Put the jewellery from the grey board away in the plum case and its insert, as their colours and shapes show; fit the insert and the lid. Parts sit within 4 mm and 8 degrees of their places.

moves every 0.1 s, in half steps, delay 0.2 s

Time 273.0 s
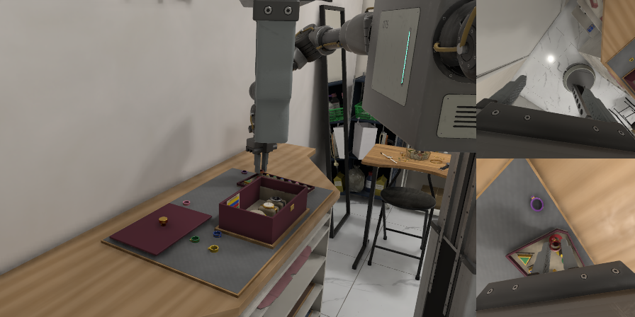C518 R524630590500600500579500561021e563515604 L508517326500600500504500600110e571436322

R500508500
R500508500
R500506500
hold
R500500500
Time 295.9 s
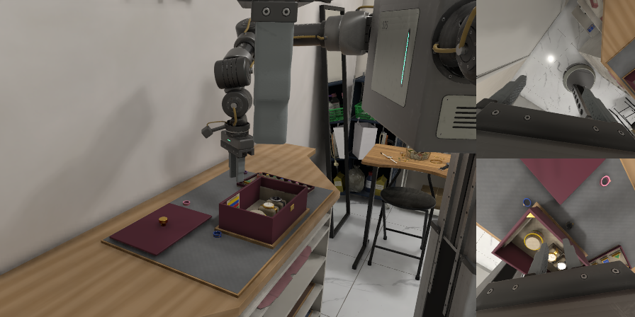C518 R500603506500600500447500585028e514508562 L508517326500600500504500600110e571436322

R459568415498460501500
R474588448498474501500
R487594477499488503500
R497578497
R501552504
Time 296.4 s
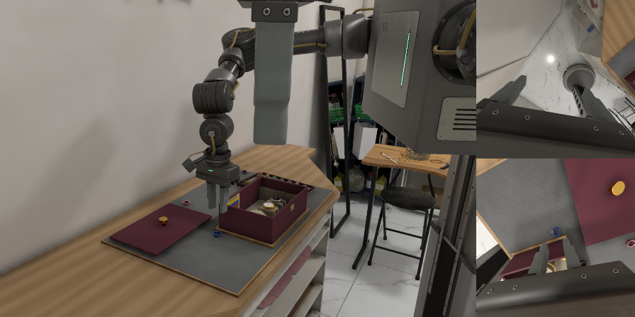C518 R490618484501600500421501561028e504516535 L508517326500600500504500600110e571436322

R501524504
R501510502
hold
hold
hold
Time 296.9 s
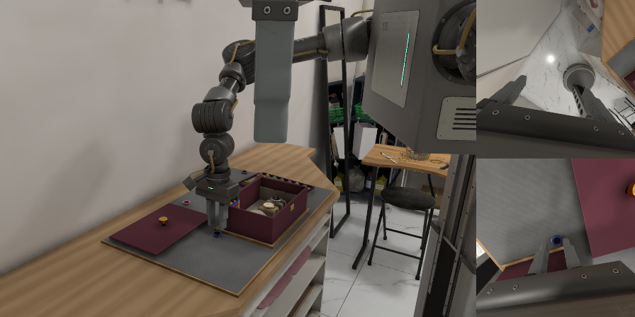C518 R490627484500600500421500561028e505525533 L508517326500600500504500600110e571436322

hold
R501500502500500500513
hold
hold
hold
R500502500
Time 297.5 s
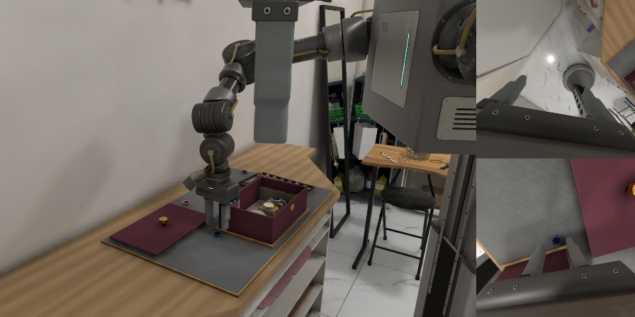C518 R490627484500600500421500561041e505525533 L508517326500600500504500600110e571436322

R500508500
R500518500
R500530500
R500532500
R500524500
R500514500
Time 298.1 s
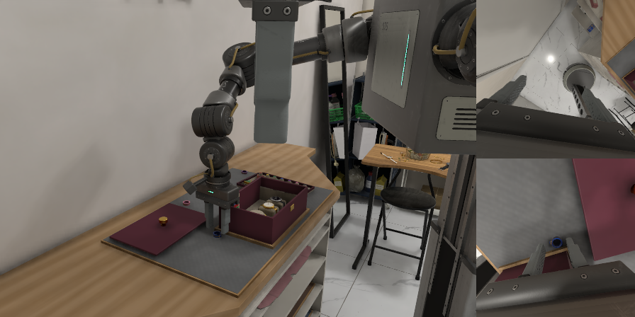C518 R490631484500600500421500561041e506528531 L508517326500600500504500600110e571436322

hold
hold
hold
R500500500500500500460
R500500500500500500460
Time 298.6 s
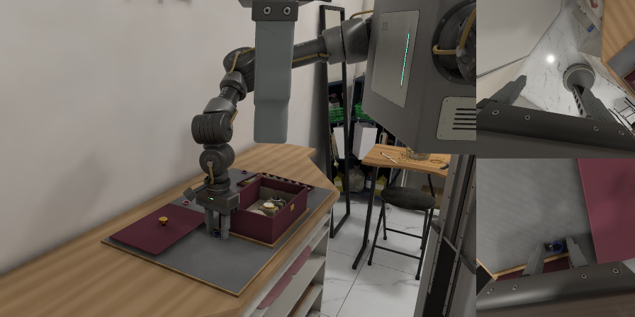C518 R490634484500600500421500561041e506529531 L508517326500600500504500600110e571436322

R500500500500500500461
hold
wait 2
R500496500
R500488500
R500468500
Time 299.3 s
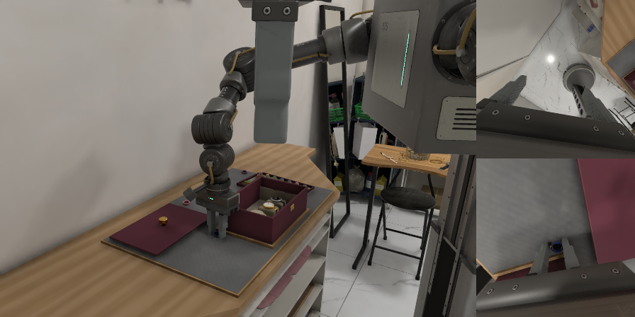C518 R490634484500600500421500561025e506529531 L508517326500600500504500600110e571436322

R500440500
R501416502
R502404506
R512408519501506497500
R525422542501514497500e507444551
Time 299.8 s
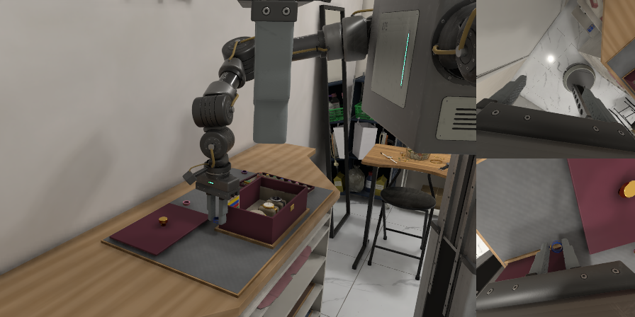C518 R490621484499600500421500561025e505522534 L508517326500600500504500600110e571436322

R542448572499524498500e519460576
R555474599500532500500
R566494616500538500500
R571498623500538500500
R573500622499540498500
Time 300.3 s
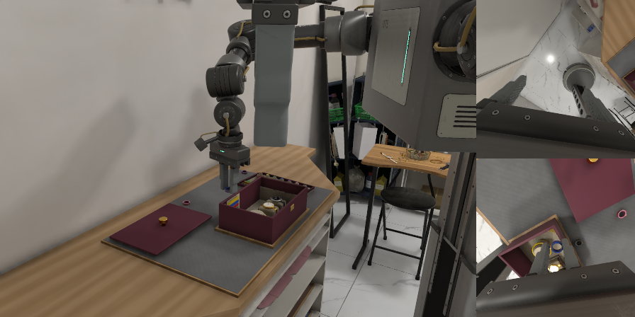C518 R500606503499600500436500577025e511510556 L508517326500600500504500600110e571436322

R573500622499540498500
R571500623502540499500e592494612
R571500623502540499500e604488608
R571504623500540500500
R571510623500540500500
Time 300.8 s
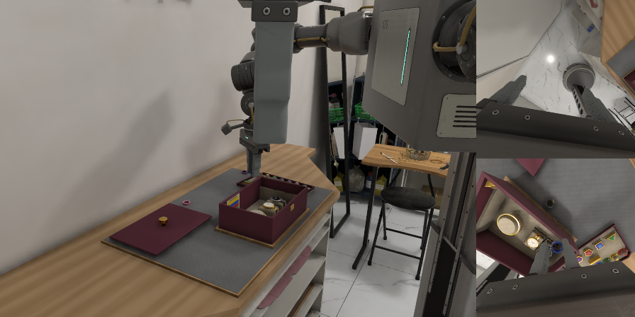C518 R518606534500600500466500594025e532510586 L508517326500600500504500600110e571436322

R571528623500540500500
R570552621500540500500
R568572615502538499500
R558580602502532499500
R543570578500524500500
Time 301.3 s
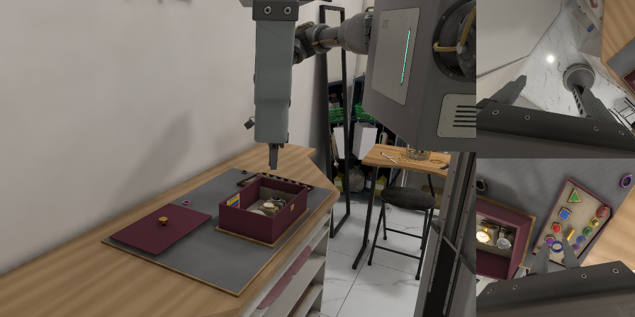C518 R534614561500600500497500600025e560511603 L508517326500600500504500600110e571436322

R527548548501516502500
R512522521501508502500
hold
hold
hold
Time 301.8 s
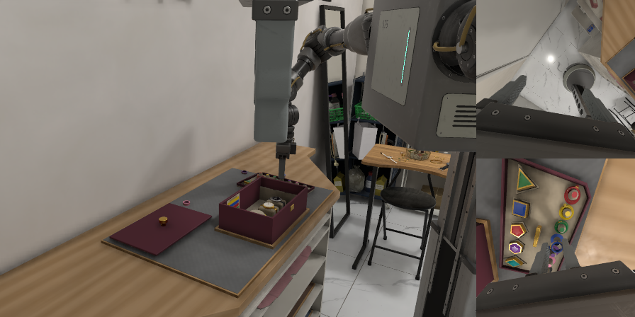C518 R542627576500600500513500599025e574515607 L508517326500600500504500600110e571436322

hold
hold
R498514501
R498528501
R500528500
R498518501e486502497
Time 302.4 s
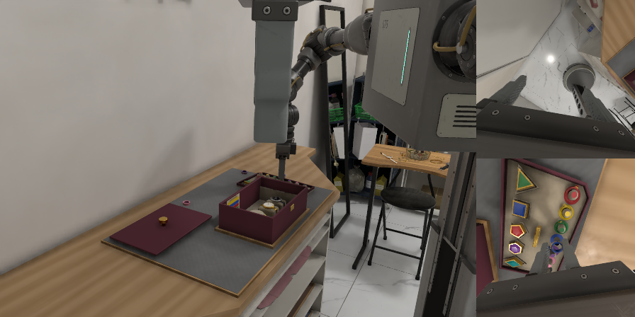C518 R542627576500600500513500599025e574515607 L508517326500600500504500600110e571436322

R500510500
R500508500
R502506499
R500506500
hold
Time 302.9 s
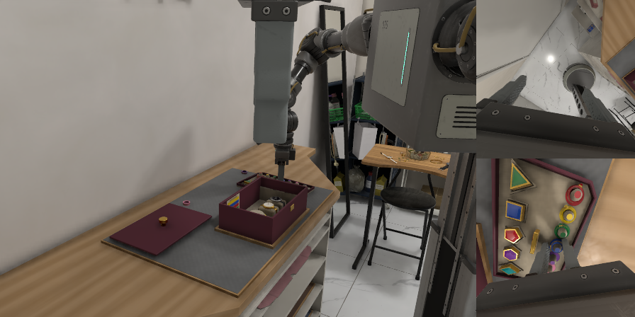C518 R542632576500600500512500599025e571517606 L508517326500600500504500600110e571436322

hold
hold
R502500499500500500510
R502500499500500500506
hold
hold
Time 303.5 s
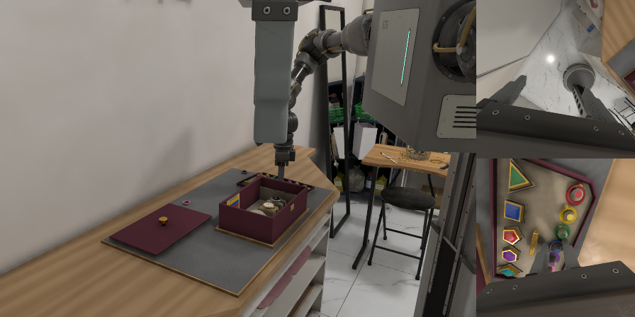C518 R542633576500600500512500599026e570517606 L508517326500600500504500600110e571436322

R500494500
R500484500
R495468504500502500500
R487452511500504500500
R468452527500512500500
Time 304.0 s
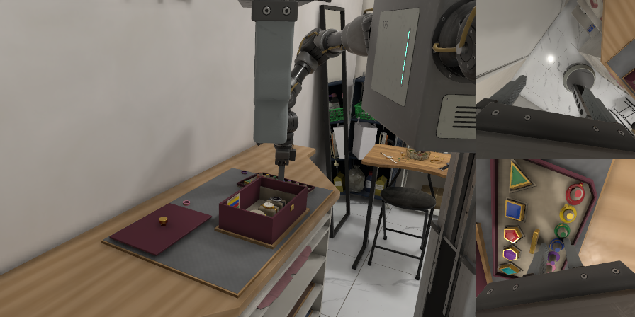C518 R542632576500600500512500599031e571516606 L508517326500600500504500600110e571436322

R439470549500524500500
R414488572499534498500
R397498584499540498500
R394502588500540500500
R404508580501538502500
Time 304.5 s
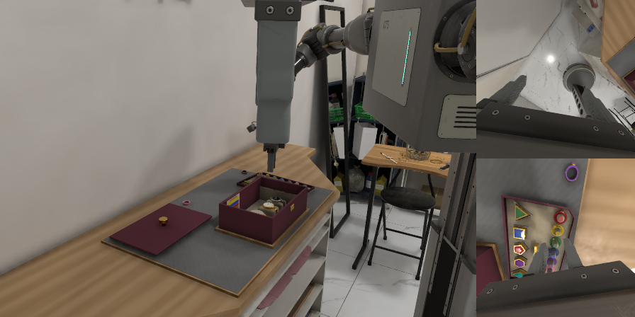C518 R531623585500600500527500596031e571513607 L508517326500600500504500600110e571436322

R429514561503528501500
R457520538502518499500
R479518519
hold
R501504502501500502500
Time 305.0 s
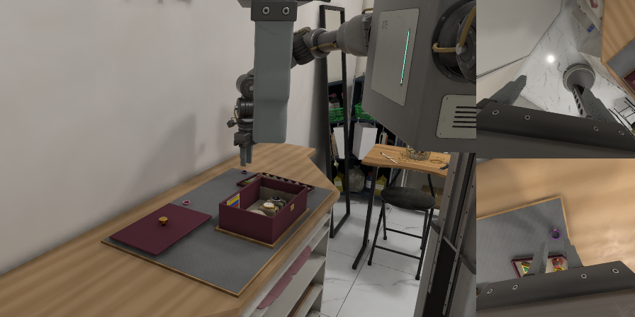C518 R510626602500600500553500585031e557516601 L508517326500600500504500600110e571436322

R502502499
hold
hold
hold
R500506500500512500505
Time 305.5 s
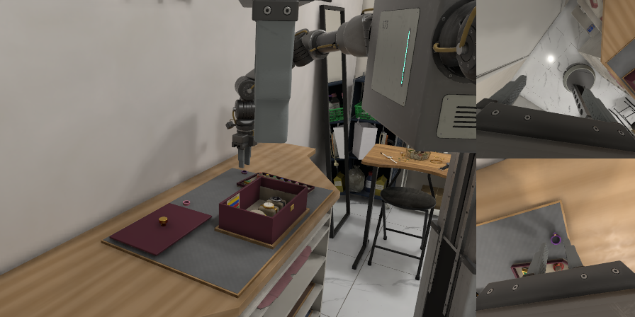C518 R510627603500600500553500585031e556517601 L508517326500600500504500600110e571436322

R502512499500520500500e492504497
R502524499500520500500
R500530500500514500500
R500530500
R500520500
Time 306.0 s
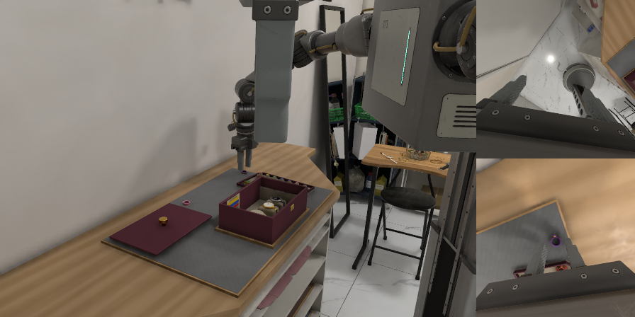C518 R510630603500600500563500578036e555518600 L508517326500600500504500600110e571436322

R501510502
hold
hold
hold
hold
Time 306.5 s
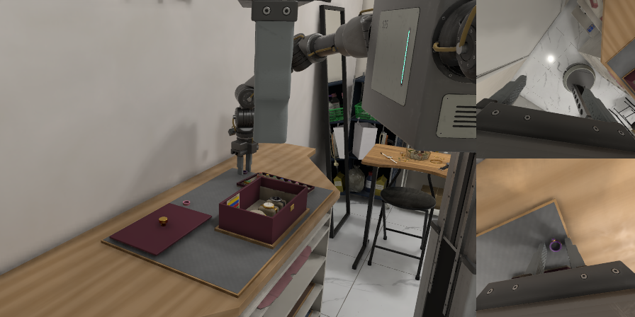C518 R510634603500600500564500577036e554521599 L508517326500600500504500600110e571436322

R500500500500500500463
hold
hold
hold
R503496497
R508488493
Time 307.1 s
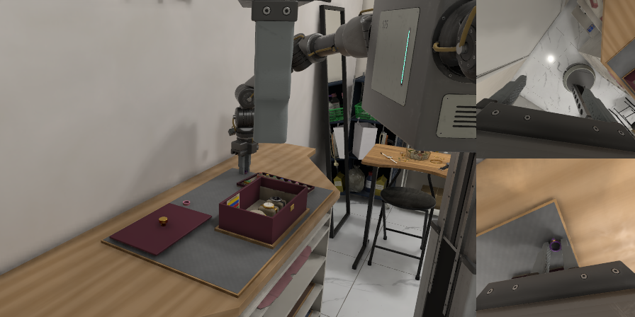C518 R510634603500600500564500577021e554521599 L508517326500600500504500600110e571436322

R524468480
R550446462500498500500
R573434440
R593436424500496500500
R603454418
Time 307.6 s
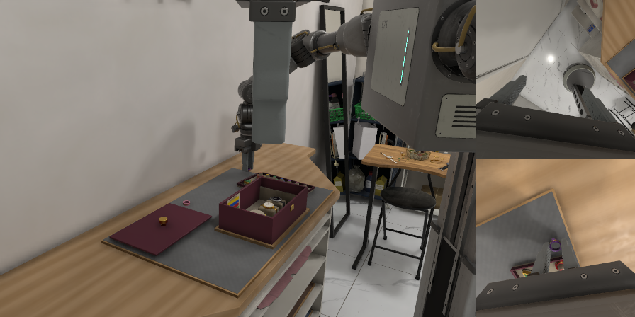C518 R514628599500600500564500577021e560517603 L507517326500600500504500600110e571436322

R606478414499496498500
R600506419
R587532430497496499500
R564542448
R541536467
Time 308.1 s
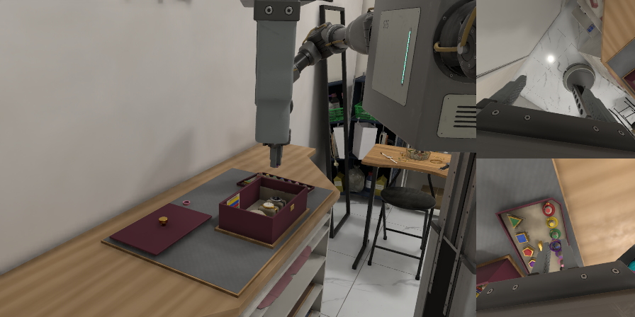C518 R539619579500600501561499579021e577512608 L508517326500600500504500600110e571436322

R518522485
R507510495
hold
hold
hold
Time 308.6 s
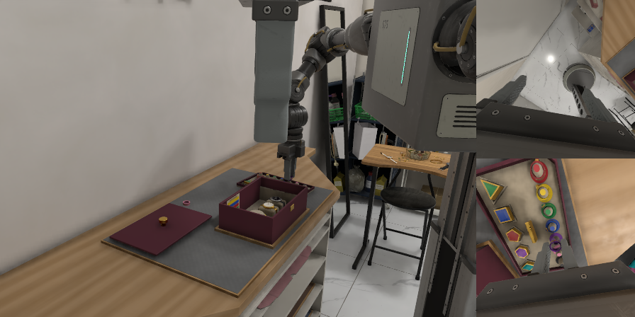C518 R549627571500600500560500580021e578515608 L508517326500600500504500600110e571436322

hold
R500514500e488504496
R500528500e481508495
R498526501
R500516500
R500510500
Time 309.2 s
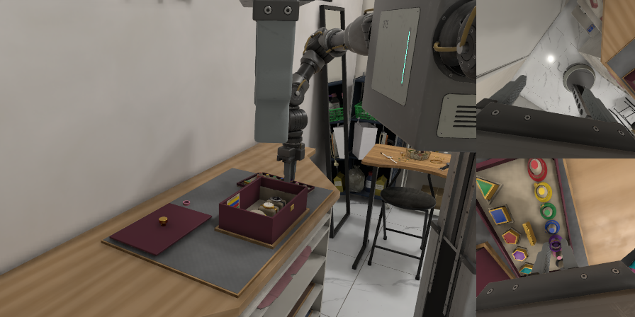C518 R549630571500600500560500580021e575517607 L508517326500600500504500600110e571436322

R500510500
R500508500
R500506500
hold
hold
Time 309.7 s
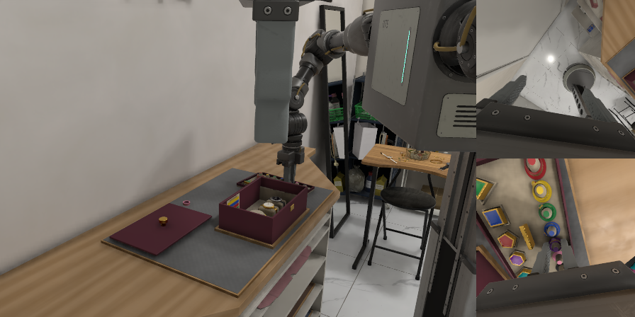C518 R549633571500600500560500580021e574518607 L508517326500600500504500600110e571436322

hold
R500500500500500500510
R500500500500500500508
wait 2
R500494500
R502484499
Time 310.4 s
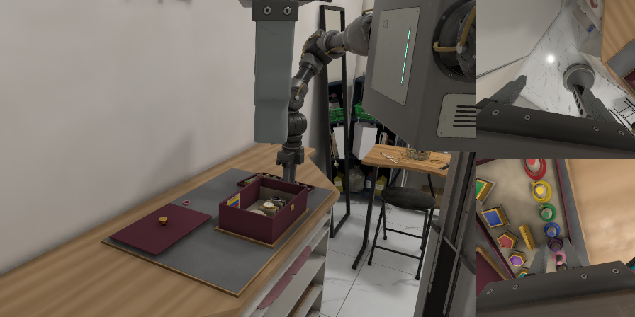C518 R549633572500600500560500580029e574518607 L508517326500600500504500600110e571436322

R499468498
R497452499
R480452493500504500500
R456470480500510500500
R422488464500516500500
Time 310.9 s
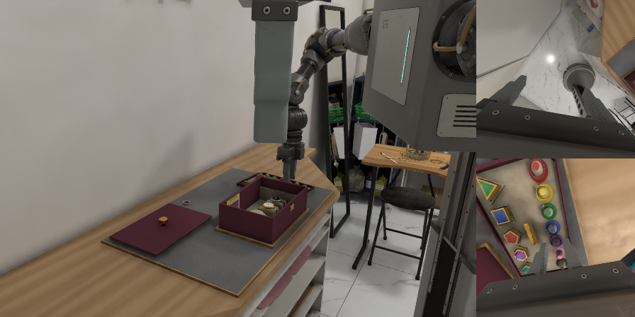C518 R548627571500600500560500580029e576515608 L508517326500600500504500600110e571436322

R392498452502522499500
R373500444501526497500e372512451
R368500439500528500500
R368498439500528500500
R369498439500526500500
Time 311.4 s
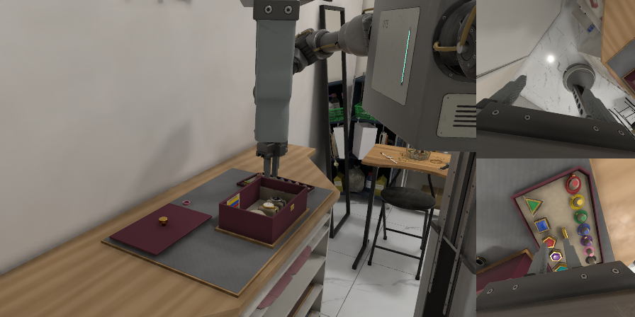C518 R525623561500600500573500568029e552517598 L508517326500600500504500600110e571436322

R370498441500526500500
R368500439500528500500
R365500438500528500500e408510405
R368500439501528502500e414508398
R378502444501526502500
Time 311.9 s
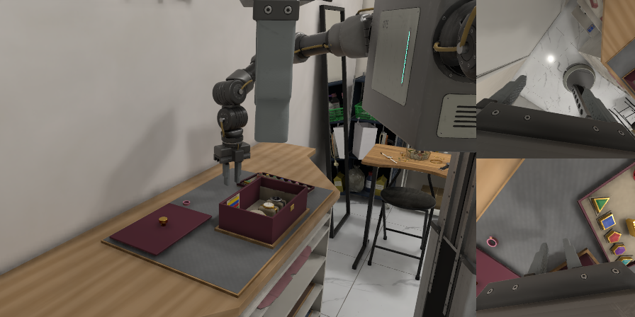C518 R495623547501600500586500551029e531521583 L508517326500600500504500600110e571436322

R391506450501522502500
R415514462501516502500
R449522479501510502500
R478522493
R492512501501502502500
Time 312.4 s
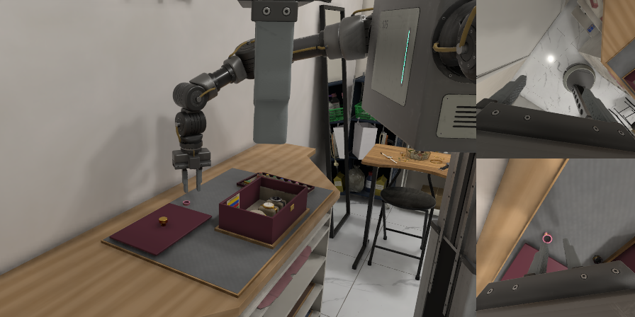C518 R466624533500600499595500532029e513524556 L508517326500600500504500600110e571436322

hold
hold
hold
hold
R501506502500502500507
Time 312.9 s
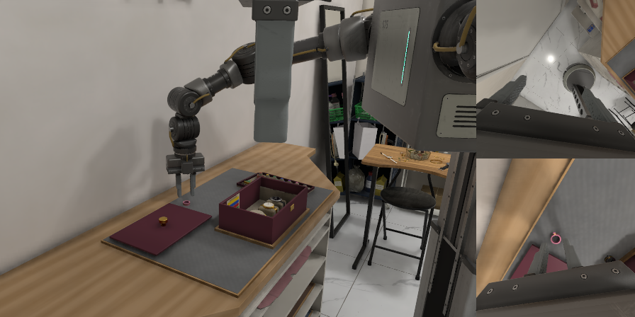C518 R463627532500600500596500530029e512526552 L508517326500600500504500600110e571436322

R501514502
R501524502500502500500
R501532502
R500528500
R499520498
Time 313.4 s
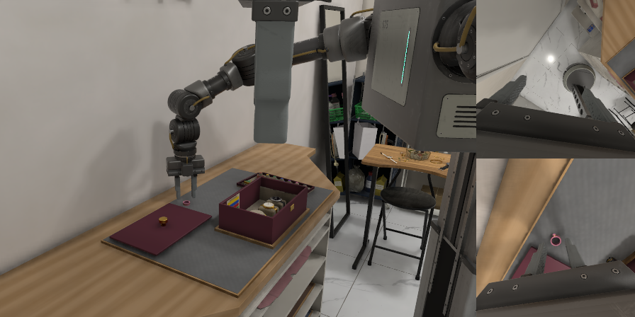C518 R463630532500600500596500529036e512528551 L508517326500600500504500600110e571436322

R500510500
hold
hold
R500498500
hold
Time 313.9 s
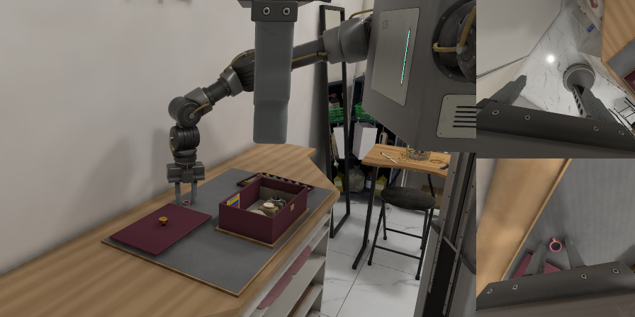C518 R463634532500600500596500528036e512531549 L508517326500600500504500600110e571436322

hold
R500500500500502500463
hold
hold
hold
hold
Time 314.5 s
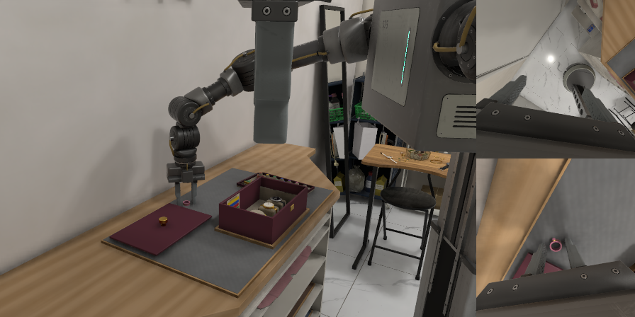C518 R463634532500600500596500528035e512531549 L508517326500600500504500600110e571436322

hold
R503498501
R508490503500498500500
R520478507500496500500
R550458517499490498500
R583444532499484498500
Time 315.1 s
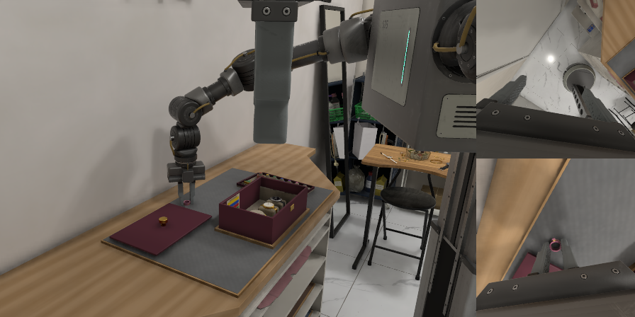C518 R463633533500600500596500528021e512531550 L508517326500600500504500600110e571436322

R613448544500478500500e562452622
R630468549500474500500e571466612
R639488550499472498500e580478602
R639498550499472498500e587490593
R636500548499472498500e591488585
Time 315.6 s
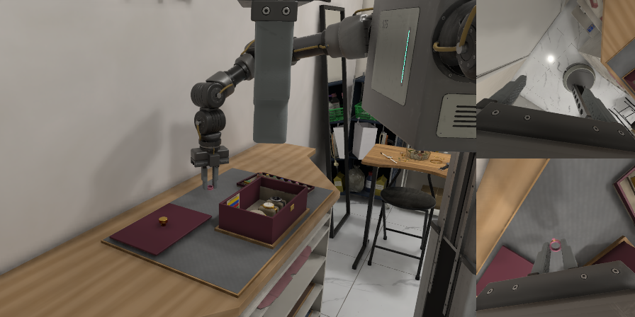C518 R484623541499600501591501542021e524521574 L508517326500600500504500600110e571436322

R637500550499472498500
R637500550499474498500
R640502551499474498500
R634502549499474498500
R634502549500474500500
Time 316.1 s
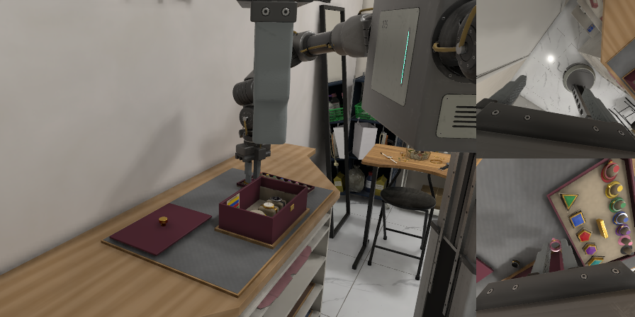C518 R519622553500600500578500562021e547519596 L508517326500600500504500600110e571436322

R622504543500476500500
R604510537500480500500
R568518525500486500500
R535522514500492500500
R513516506
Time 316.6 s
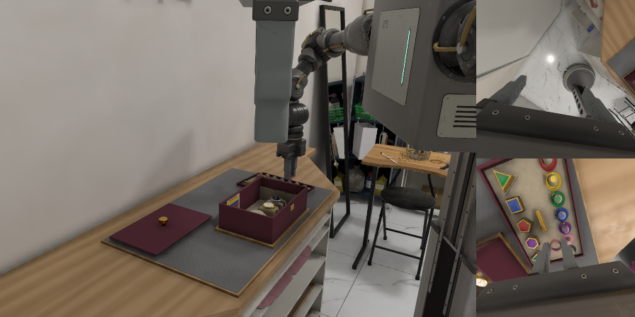C518 R550623565500600500563500577021e575516607 L508517326500600500504500600110e571436322

hold
hold
hold
hold
R498514501
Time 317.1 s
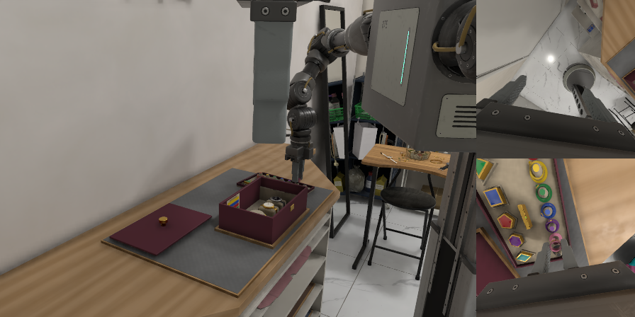C518 R555627567500600500560500580021e579516608 L508517326500600500504500600110e571436322

R498528501
R500528500e481510495
R500516500
R498510501
R500508500
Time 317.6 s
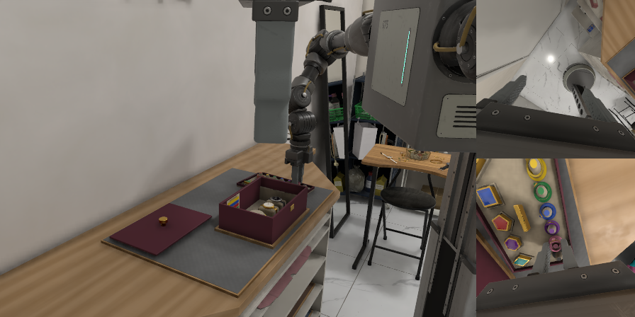C518 R555631567500600500560500580021e577518608 L508517326500600500504500600110e571436322

R500508500
hold
hold
hold
R502500499
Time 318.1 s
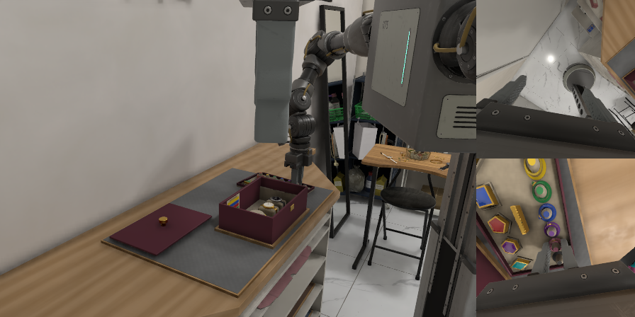C518 R555633567500600500560500580021e575519607 L508517326500600500504500600110e571436322

hold
hold
R500500500500500500510
R500500500500500500507
hold
hold
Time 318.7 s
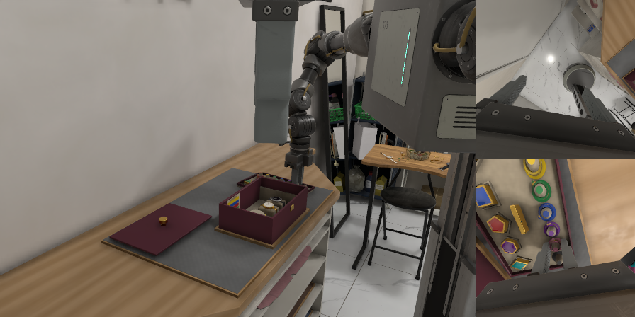C518 R555633567500600500561500580021e575519607 L508517326500600500504500600110e571436322

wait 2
R500496500
R500490500
R497470497
R490444491
R469420475
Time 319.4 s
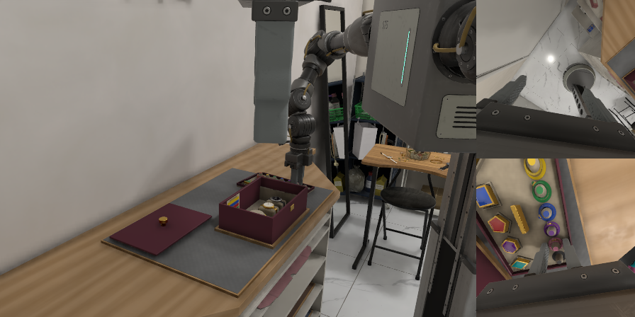C518 R555632567500600500561500580028e576518607 L508517326500600500504500600110e571436322

R444404455
R420406436499502498500
R402420424
R392444415e356484444
R391470411502502499500e352488428
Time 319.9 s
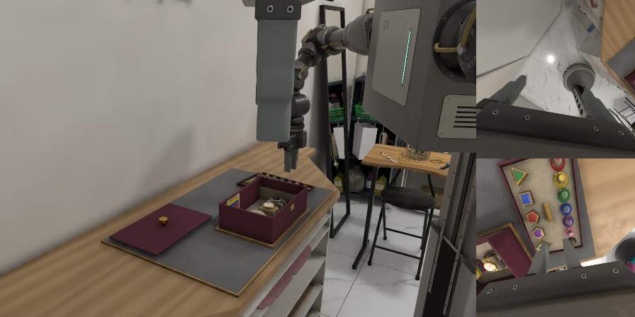C518 R543611557500600499561501579028e563513604 L508517326500600500504500600110e571436322

R391488411e365494421
R391496411500502500500e382502417
R394504412500502500500e395508412
R399516416500502500500e411512412
R412538427e428522418
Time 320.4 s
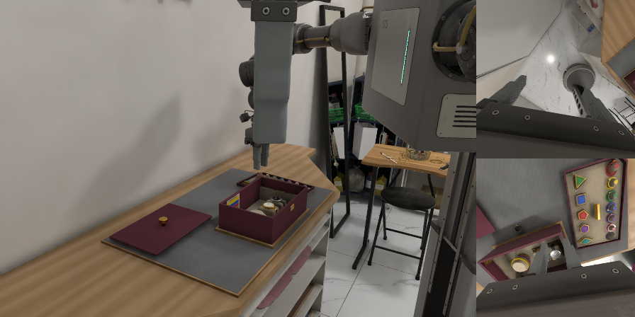C518 R515605535500600500562500578028e531512584 L508517326500600500504500600110e571436322

R432564445499502503500
R457582467
R482586486
R495572498
R501546504
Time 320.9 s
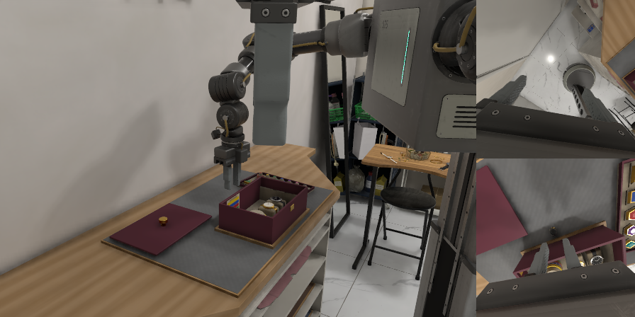C518 R498616520500600500564500577028e520519570 L508517326500600500504500600110e571436322

R501522504500500500500
hold
hold
hold
hold
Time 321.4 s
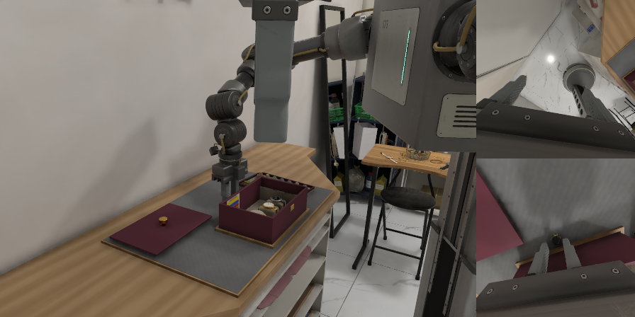C518 R497627520500600500563500577028e520526567 L508517326500600500504500600110e571436322

hold
R500500500500500500508
hold
hold
hold
